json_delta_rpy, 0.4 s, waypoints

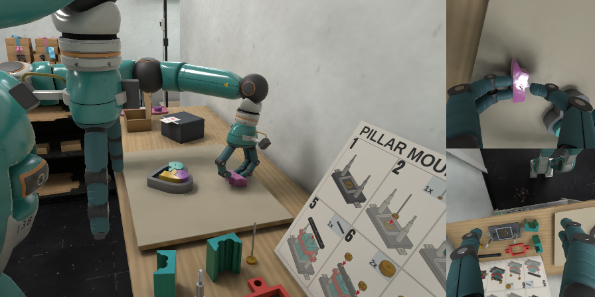R 330 -290 230, 0 0 -100, 0 100 0, 126, tips 0 -75 146, 12 74 147, -12 74 147. L 606 69 38, -18 -9 -98, -88 -44 20, 24, tips 0 22 129, 12 -19 130, -12 -18 130. Base. Camera 375 -671 437, 24 89 -38, 97 -24 5

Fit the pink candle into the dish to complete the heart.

{"right": {"position": {"x": -0.1, "y": 0.0, "z": 0.1}}, "left": {"position": {"x": -19.1, "y": 3.1, "z": 46.7}, "rotation": {"roll": 0.0, "pitch": -0.1, "yaw": 12.2}, "grip": 0.06, "thumb": {"thumb_x": 0.0, "thumb_y": -6.0, "thumb_z": -1.6}, "index": {"index_x": 0.0, "index_y": 5.0, "index_z": -1.0}, "middle": {"middle_x": 0.0, "middle_y": 5.2, "middle_z": -0.7}}}
